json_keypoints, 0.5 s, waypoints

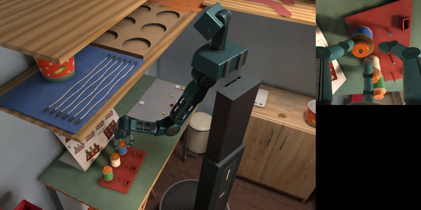R 317 364 984, 1 0 -100, -96 26 -1, 50, tips 0 -39 154, 26 15 152, -26 15 152. Base. Camera -610 916 2223, 56 -50 -66, -66 -75 1
{"arm": {"points": [315.9, 363.9, 1104.2, 350.6, 354.8, 984.5, 283.5, 373.2, 983.9], "thumb": [0.0, -38.7, 154.1], "index": [26.2, 15.1, 152.3], "middle": [-26.4, 15.2, 152.3]}, "base": [0.0, 0.0, 0.000]}

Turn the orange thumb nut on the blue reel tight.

{"arm": {"points": [355.1, 352.2, 1104.1, 386.6, 343.4, 984.2, 324.0, 360.9, 984.0], "thumb": [0.0, -30.9, 152.2], "index": [26.5, 15.9, 152.6], "middle": [-26.4, 15.8, 152.4]}, "base": [-0.2, 0.0, 0.001]}
